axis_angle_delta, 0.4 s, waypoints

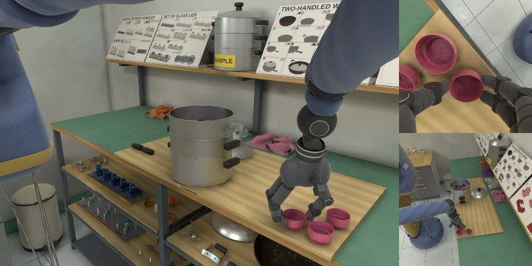R 587 -514 49, 14 15 -98, -72 69 0, 49, tips 0 -37 176, 15 35 178, -15 35 178. Camera -44 -806 473, 68 67 -31, 70 -71 0

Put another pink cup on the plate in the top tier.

position: 0.0 0.3 3.5; rotation: -0.76 0.61 -0.24 0.9; gripper: 3.0; thumb: 0.0 0.9 -0.2; index: 0.0 -0.8 -0.1; middle: 0.0 -0.8 -0.1
